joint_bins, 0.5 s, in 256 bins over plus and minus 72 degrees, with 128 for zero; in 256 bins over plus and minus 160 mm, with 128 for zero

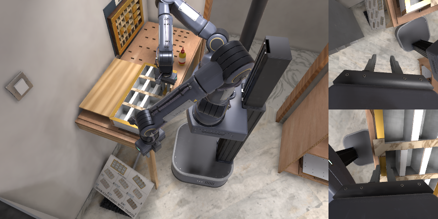R joints 6 60 53 124 -75 64 21, 303 -9 924, 0 0 -100, 98 -19 0, 17. L joints 78 -3 40 116 -17 55 -65, 279 425 1052, 0 -1 -100, -58 -81 1, 40. Torso joints 583. Base. Camera 151 770 1879, 12 -55 -83, -98 -19 -2

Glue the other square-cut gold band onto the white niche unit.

128 131 126 128 124 127 130 28 128 128 128 128 128 128 128 92 129 128 128 128
